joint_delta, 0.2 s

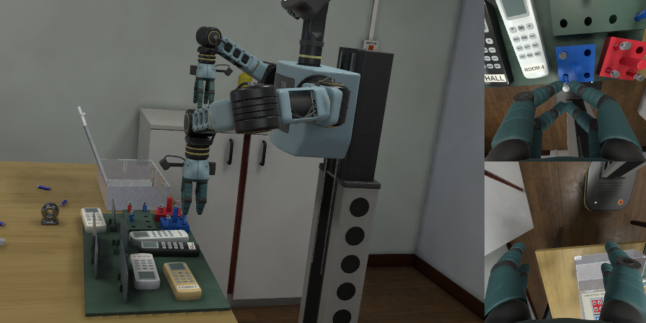R joints 111 109 -83 131 -77 115 114, 272 -420 272, 0 0 -100, 0 100 0, 112, tips 19 -66 131, 19 66 131, -19 66 131, -19 -66 131. L joints 92 45 -109 126 -99 75 -8, 351 125 73, 0 0 -100, 0 -100 0, 5, tips 19 12 130, 19 -10 131, -19 -5 130, -19 6 130. Torso joints 641. Base. Camera 539 1479 525, -21 -95 -23, -98 19 10

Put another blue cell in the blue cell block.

Rt500500500i500500500r500500500 L493497495496490494502495t500493498i500512495m500511495r500489495
